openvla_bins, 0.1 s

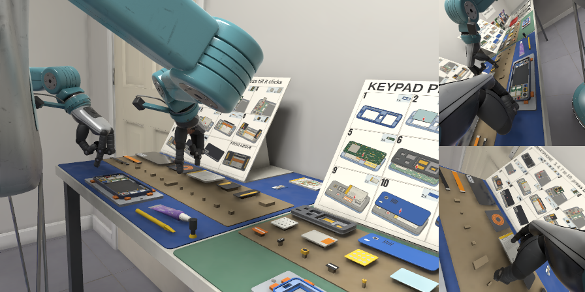R -72 43 836, -5 98 19, 41 -15 90, 47, tips 16 5 125, 15 89 126, 6 44 75. L -301 39 854, -4 98 19, -96 -9 25, 0, tips 21 -44 80, 17 -48 124, 6 -44 75. Base. Camera 252, 4 -98 -19

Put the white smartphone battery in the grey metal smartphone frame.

133 127 133 127 142 130 124 128 128 128 128 128 128 128 128 128 128 128 128 128 128 128 0 128 128 128 128 128 128 128 128 128 128 128 128
